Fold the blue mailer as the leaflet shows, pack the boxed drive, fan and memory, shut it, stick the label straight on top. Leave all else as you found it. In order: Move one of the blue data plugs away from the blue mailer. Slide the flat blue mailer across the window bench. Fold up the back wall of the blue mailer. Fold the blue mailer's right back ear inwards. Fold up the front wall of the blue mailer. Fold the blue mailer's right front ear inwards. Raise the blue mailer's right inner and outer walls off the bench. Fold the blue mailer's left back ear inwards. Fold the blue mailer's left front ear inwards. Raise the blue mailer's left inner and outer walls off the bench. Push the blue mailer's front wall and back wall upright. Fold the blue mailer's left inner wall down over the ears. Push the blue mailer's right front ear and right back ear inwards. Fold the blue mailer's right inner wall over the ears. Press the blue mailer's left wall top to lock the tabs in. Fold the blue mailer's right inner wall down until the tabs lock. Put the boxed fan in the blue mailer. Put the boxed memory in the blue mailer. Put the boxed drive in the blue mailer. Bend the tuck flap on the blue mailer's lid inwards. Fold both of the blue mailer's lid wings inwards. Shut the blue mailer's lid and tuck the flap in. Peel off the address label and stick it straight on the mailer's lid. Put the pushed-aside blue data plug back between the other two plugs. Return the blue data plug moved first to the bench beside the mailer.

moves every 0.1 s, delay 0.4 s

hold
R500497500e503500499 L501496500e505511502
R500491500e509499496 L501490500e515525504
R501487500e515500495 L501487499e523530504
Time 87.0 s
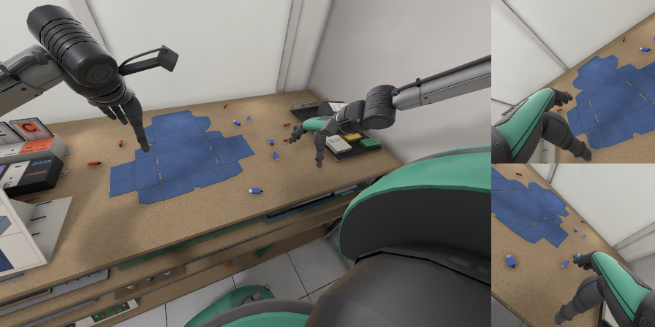C547 R550590346500600499449501586096t515488623i521606624m504606625r487607622l472604602e600483277 L443566333500600500551500414096t515512623i521394624m504394625r487393622l472396602e402542250 E470542

R501489499e518505496 L500490499e527530503
Re515510497 L500497500e524527502
Le514517502
R499501501 L499502501
hold
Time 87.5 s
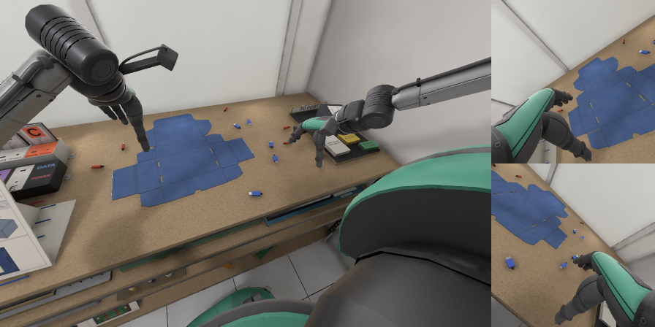C547 R550589347500600500449500586096t515488623i521606624m504606625r487607622l472604602e602486277 L443565334500600500551500414096t515512623i521394624m504394625r487393622l472396602e407554252 E470542

hold
B499499499
B496495496
B490488491
B484481486
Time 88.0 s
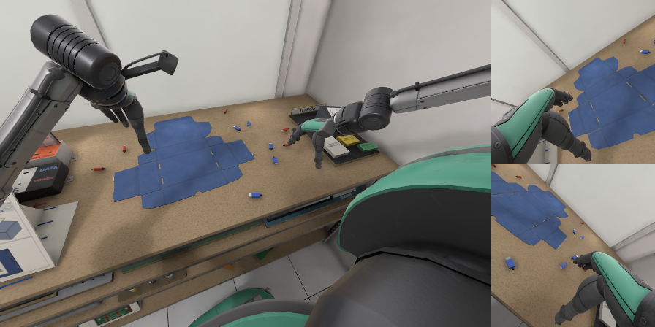C546 R549590347500600499449501586096t515488623i521606624m504606625r487607622l472604602e606490277 L442567335500600500551500414096t515512623i521394624m504394625r487393622l472396602e413562253 E470542

B479475481
B475471477
B472468475
B471467474
B472468475
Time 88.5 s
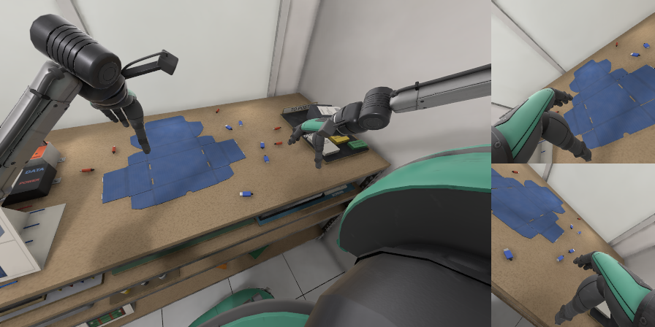C546 R550590347501600499449501586096t515488623i521606624m504606625r487607622l472604602e605490278 L442567335500600500551500414096t515512623i521394624m504394625r487393622l472396602e412562252 E470542

B475471476
B478475480
B483480484
B488486489
B495493495
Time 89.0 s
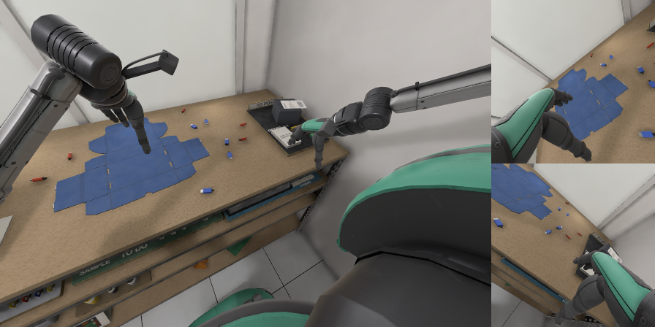C546 R549590347500600499449500586096t515488623i521606624m504606625r487607622l472604602e603490278 L442566335499600500551500414096t515512623i521394624m504394625r487393622l472396602e410562253 E470542

hold
hold
hold
hold
hold
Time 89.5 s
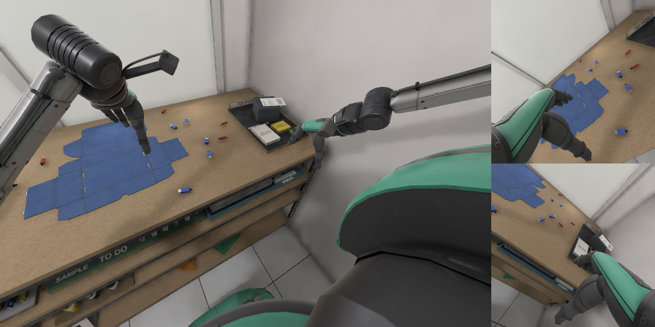C546 R549590348500600500449500586096t515488623i521606624m504606625r487607622l472604602e605490277 L442566335499600500551500414096t515512623i521394624m504394625r487393622l472396602e412562253 E470542

hold
hold
hold
E506500
E527500
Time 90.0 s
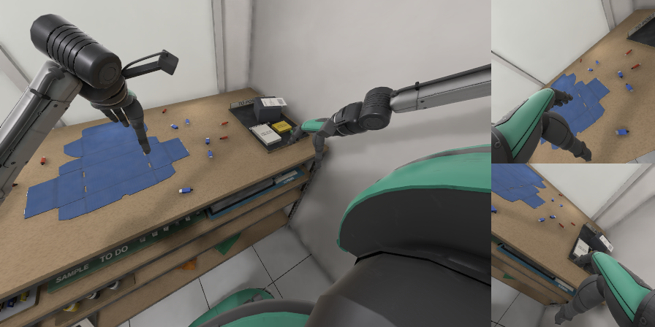C546 R549590348500600500449500586096t515488623i521606624m504606625r487607622l472604602e605490277 L442566335500600500551500414096t515512623i521394624m504394625r487393622l472396602e412562253 E470542

E558499
E587499
E601498
E593498
E565499
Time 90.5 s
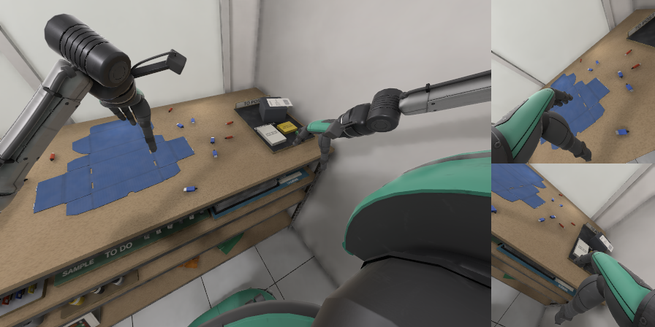C546 R556590345500600499453501588096t515488623i521606624m504606625r487607622l472604602e608490271 L448566338500600500546500411096t515512623i521394624m504394625r487393622l472396602e414562258 E473542

hold
hold
hold
hold
hold
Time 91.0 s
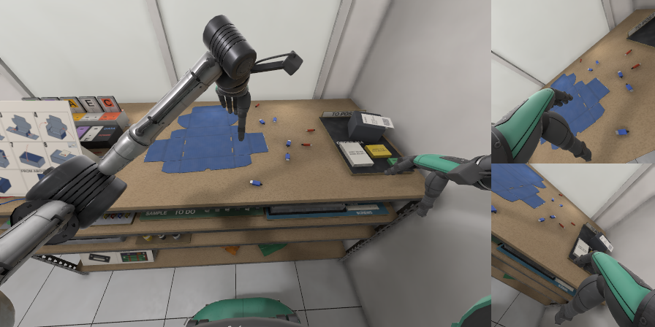C547 R600590310500600499496501600096t515488623i521606624m504606625r487607622l472604602e616490221 L500567350500600500504500400096t515512623i521394624m504394625r487393622l472396602e435562293 E498542

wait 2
L495502504
L481509517498499499500e493507496
L458521534495498498500e487516490
L434535546493497498500e481522485
L414547548493497499500e477524481
L406554539494496500500e476524478
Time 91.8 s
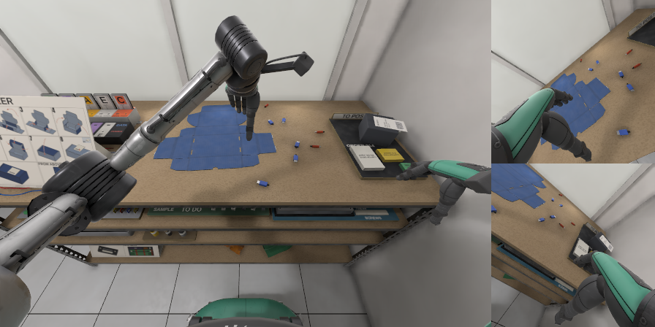C547 R603590307500600500499500600096t515488623i521606624m504606625r487607622l472604602e615490218 L502567352500600500501500400096t515512623i521394624m504394625r487393622l472396602e437562295 E500542

L413551525496496501500e478520479
L436537512498498502500e484514484
L467519504
L490505501500499501500
hold
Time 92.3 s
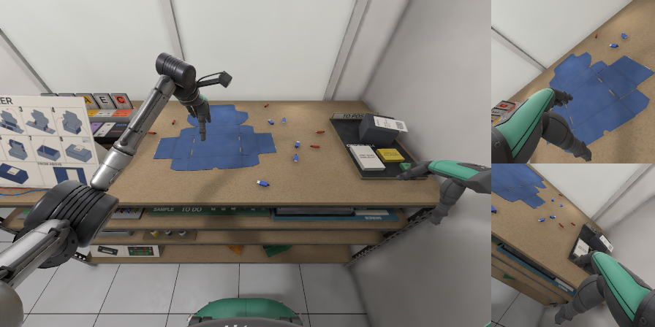C547 R603590307500600499499501600096t515488623i521606624m504606625r487607622l472604602e616490218 L463589372503599487507487401096t515512623i521394624m504394625r487393622l472396602e428573287 E500542

hold
L501500500
hold
hold
R499500500
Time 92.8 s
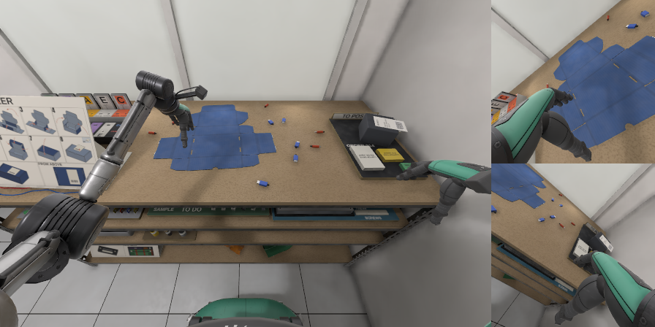C547 R603590307500600500499500600096t515488623i521606624m504606625r487607622l472604602e615490218 L450596374501599486508486401096t515512623i521394624m504394625r487393622l472396602e423576283 E500542

R498502502500499501500
R496503504
R494505506501498501500e509513502
R491506509501497502500e513519501
R488507511501496503500e514522504
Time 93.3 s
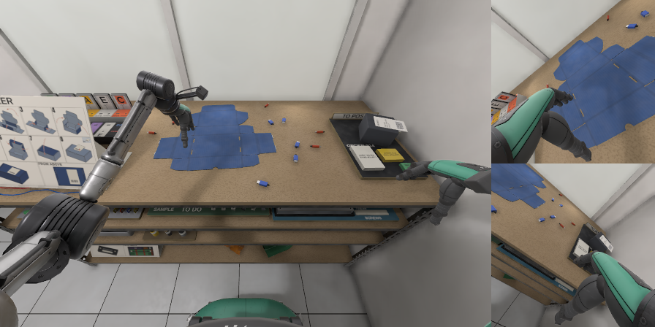C547 R602590307500600499499501600096t515488623i521606624m504606625r487607622l472604602e616490218 L451597374501599486509486401096t515512623i521394624m504394625r487393622l472396602e423576283 E500542

R486508512502495503500e514524506
R483510514502495503500e515528508
R479511517502495503500e516532511
R475510519503494503500e515536513
R472510521504493504500e513540515
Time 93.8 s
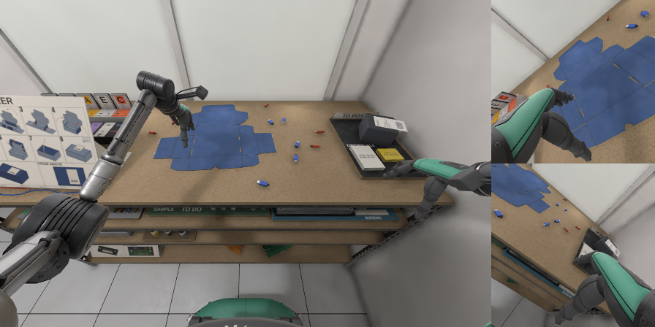C547 R598593312496600501493499600096t515488623i521606624m504606625r487607622l472604602e621497220 L451596374501599486508486401096t515512623i521394624m504394625r487393622l472396602e423576283 E500542

R469510522504493504500e511543517
R465508524504493504500e508546520
R462506525504493504500
R457505525505492504500
R454502525505492504500
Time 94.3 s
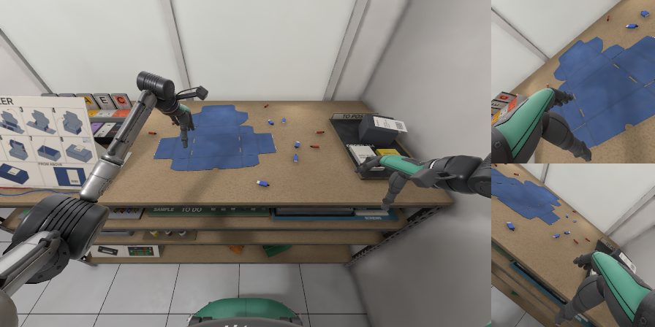C547 R584599322489599505482493598096t515488623i521606624m504606625r487607622l472604602e628515226 L450597374501599486509486401096t515512623i521394624m504394625r487393622l472396602e423576283 E500542

R451500525505493504500
R449499524505494504500
R448498521504495502500
R450498518502497500500
R454499515499500498500
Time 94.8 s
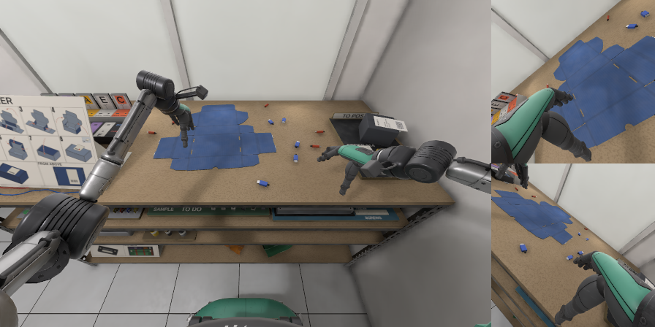C547 R562601335481598510469484594096t515488623i521606624m504606625r487607622l472604602e630541239 L451596374501599486509486401096t515512623i521394624m504394625r487393622l472396602e423576283 E500542

R460500513497504496500e467534531
R466500510496509495500e464532528
R473499507495513494500e462529526
R478497504495516493500e461525524
R482493502495518493500e461520522
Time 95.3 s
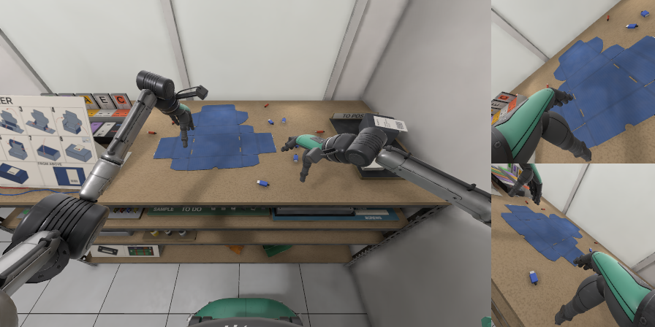C547 R536601345480597512465482592096t515488623i521606624m504606625r487607622l472604602e618564257 L451596374501599486509486401096t515512623i521394624m504394625r487393622l472396602e423576283 E500542

R485490500496519494500e462516519
R487489497496518495500e464513516
R489488495497518496500e466510514
R490487493498517497500e468507512
R491488492498515498500e472506509
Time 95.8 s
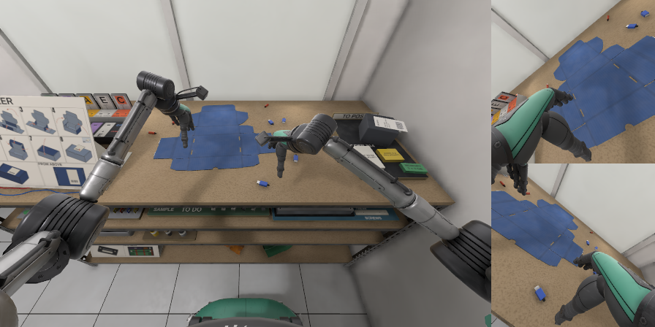C547 R524599348493600507490493599096t515488623i521606624m504606625r487607622l472604602e597578271 L451597374501599486509486401096t515512623i521394624m504394625r487393622l472396602e423576283 E500542

R492489492498513498500e475504508
R494491493498511499500e479502506
R495492494499509499500e484501504
R497494495499507499500e488500503
R498497497
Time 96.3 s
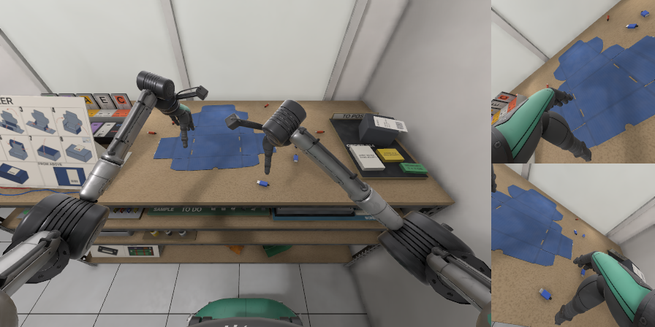C547 R519593345499600503521497598096t515488623i521606624m504606625r487607622l472604602e580583278 L451597374501599486509486401096t515512623i521394624m504394625r487393622l472396602e423576283 E500542

R499498499500501500500
hold
hold
hold
Ri499500500m500496500
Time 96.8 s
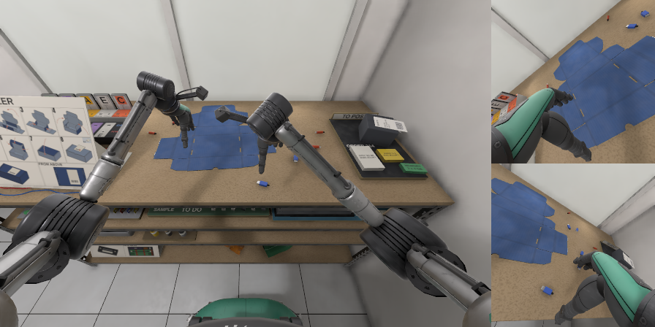C547 R517590343501600502533498594096t515488623i521606624m504606625r487607622l472604602e572584280 L451597374501599486509486401096t515512623i521394624m504394625r487393622l472396602e423576283 E500542

Ri497500500m500476497r500484501l500495502
Ri496500500m501450480r500456492l502471507
Ri496500500m502446456r502439465l506443491
Ri497500500m502468458r503455448l507443463
Rm501489475l504470455
Rl500494469
Rm500499495l500500491
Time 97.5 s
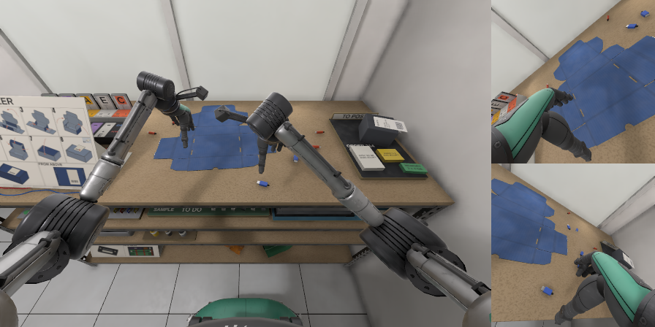C547 R517590343501600502533498594082t515488623i518605624m505565613r487572618l473583609e572584280 L451597374501599486508486401096t515512623i521394624m504394625r487393622l472396602e423576283 E500542

R500502499t500501501i500498501r500500496l501500496
R500519499t500507501i500493501
R500542499t500512501i500488501
R500555499t500514501i500487496
R500556499i500489491
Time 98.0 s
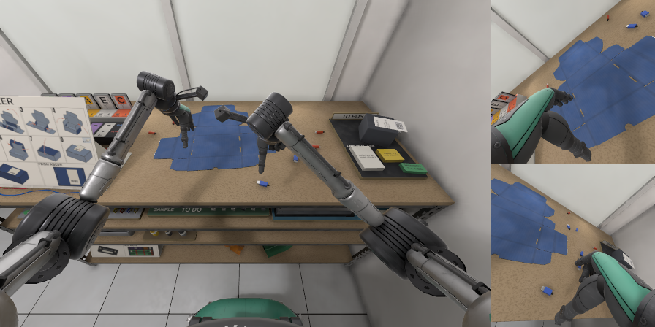C547 R517590343501600502533498594071t515488623i515604624m506544576r490540570l478538563e572584280 L451597374501599486508486401096t515512623i521394624m504394625r487393622l472396602e423576283 E500542

R500542499i500489484
R500525499t500501497i501489487
R500511500t500505493i501489492
Rt500511485i501491498
Rt500511484i500497499
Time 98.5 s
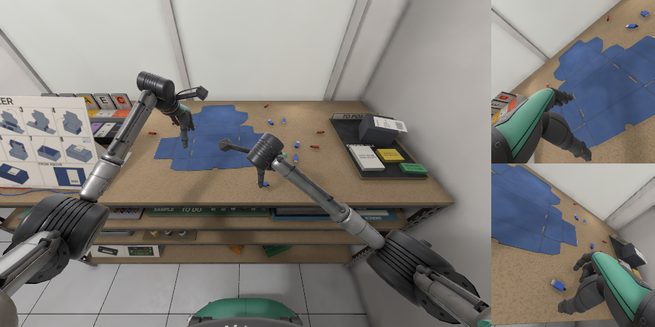C547 R517613343501600501533499594045t515504625i516585619m506544574r490540567l479539560e575590272 L451597374501599486509486401096t515512623i521394624m504394625r487393622l472396602e423576283 E500542

Rt501509489i501497500
Rt501509496i500499500
Rt500499500i500497500r500500499l500500499
Rt500498500i500499500
Rt500503499
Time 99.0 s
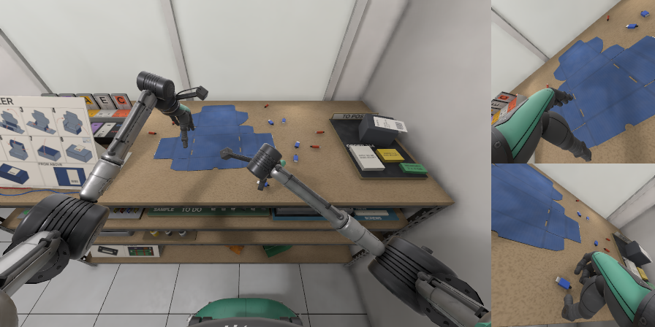C547 R517617343500600502533498594026t516516609i517571608m506544574r490540567l479539560e575592269 L451597374501599486509486401096t515512623i521394624m504394625r487393622l472396602e423576283 E500542

Ri500501500
hold
Rt500501500i500499500
Ri500500499
Rt501501500i500500499
